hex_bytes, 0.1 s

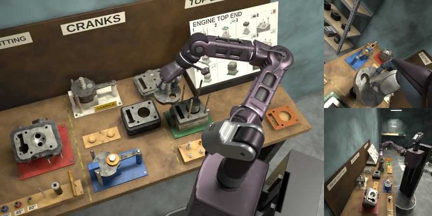R 63 930 707, -2 100 1, -90 -1 -43, 14, tips 17 30 103, 21 57 105, 1 55 103, -8 34 56, -18 33 50. Base. Camera 1210, 3 83 56, 100 -4 0

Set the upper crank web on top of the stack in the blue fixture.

80D8CB83D7FC800738FFF800800800800800800800800800800800800800800800800800800
